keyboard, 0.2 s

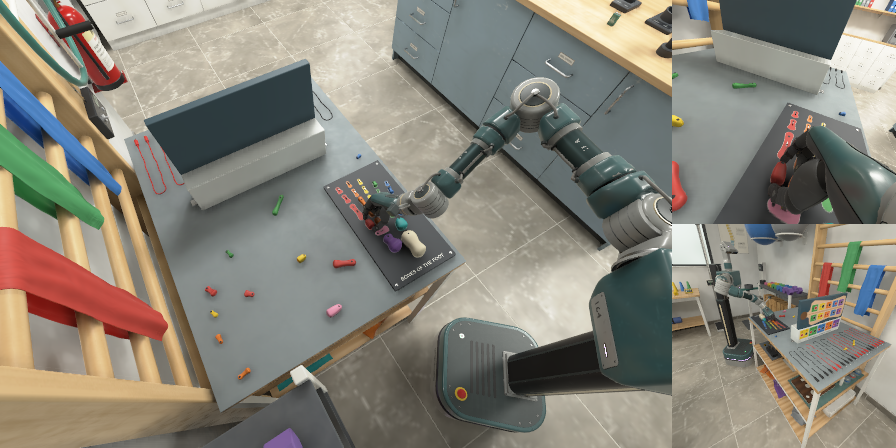R 85 865 483, -35 91 -23, -54 1 84, 19, tips 16 22 124, 15 69 126, 7 44 67, -10 41 60, -22 41 54. Base. Camera 1692, -2 88 48, 100 2 0

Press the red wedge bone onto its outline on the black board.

> z4 thumb 0 -1 0 index 0 2 0
